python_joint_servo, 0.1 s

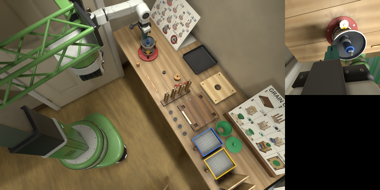R joints -71 73 92 84 -73 -86 -5, 792 220 142, 0 0 -100, -13 -99 0, 4. Torso joints 510. Base. Camera 295 -491 1203, 19 32 -93, 80 -60 -4
arm.servo_j([-1.243, 1.268, 1.604, 1.459, -1.273, -1.506, -0.096])
arm.gripper.move(0.004)
torso.move(0.510)
base.move(0.000, 0.000, 0.000)

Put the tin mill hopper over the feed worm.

arm.servo_j([-1.243, 1.267, 1.605, 1.460, -1.273, -1.506, -0.097])
arm.gripper.move(0.017)
